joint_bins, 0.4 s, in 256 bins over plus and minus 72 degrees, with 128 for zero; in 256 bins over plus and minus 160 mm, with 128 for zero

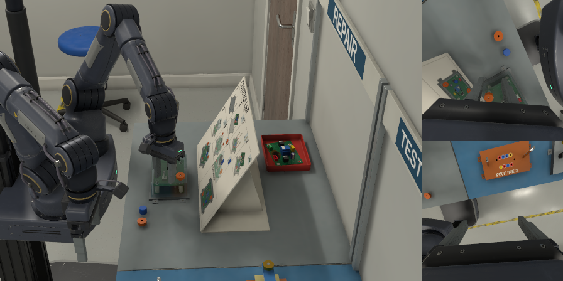R joints 30 -8 -13 96 -17 78 -41, 251 -498 1065, 0 0 -100, 0 -100 0, 110. L joints -48 44 2 88 -16 64 -61, 365 -120 961, 0 0 -100, -87 49 0, 38. Torso joints 481. Base. Camera 596 -1493 2002, -6 83 -55, 100 7 0

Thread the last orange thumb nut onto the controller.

128 128 128 128 128 128 128 255 105 139 107 126 147 121 210 88 128 128 128 128
